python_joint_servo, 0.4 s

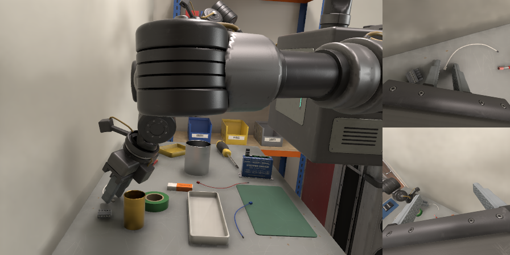R joints 98 67 -50 143 -60 -9 -45, 475 -220 368, 74 61 -29, 64 -77 -1, 110. L joints 91 32 -99 119 -65 -28 -38, 540 136 19, 44 -24 -87, -48 -88 0, 26. Torso joints 661. Camera 408 795 325, -4 -97 -22, -100 3 6
right.servo_j([1.703, 1.177, -0.876, 2.491, -1.048, -0.156, -0.793])
right.gripper.move(0.110)
left.servo_j([1.585, 0.563, -1.724, 2.070, -1.130, -0.489, -0.656])
left.gripper.move(0.026)
torso.move(0.661)

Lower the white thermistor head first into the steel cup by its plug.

right.servo_j([1.702, 1.177, -0.877, 2.490, -1.047, -0.156, -0.795])
left.servo_j([1.571, 0.560, -1.725, 2.055, -1.117, -0.500, -0.674])
